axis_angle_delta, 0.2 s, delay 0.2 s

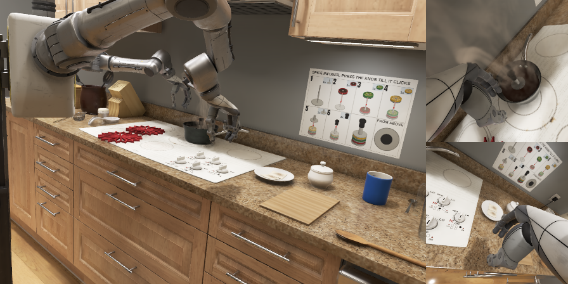R 533 -299 171, 0 0 -100, 100 0 0, 47, tips 13 19 134, 26 82 136, 7 83 135, -11 43 71. L 671 301 171, 0 0 -100, -100 0 0, 39, tips 14 -23 134, 25 -78 135, 7 -78 135, -12 -80 131. Base. Camera -53 -1194 424, 51 82 -25, 86 -50 10

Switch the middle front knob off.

right position: 0.0 0.0 0.0; gripper: 4.7; thumb: 0.0 -0.1 -0.1; index: 0.0 0.0 0.0; middle: 0.0 0.0 0.0; ring: 0.0 0.0 0.0
left position: 0.0 0.0 0.0; gripper: 3.9; thumb: 0.0 0.0 0.0
base: -1.9 -0.4 5.7
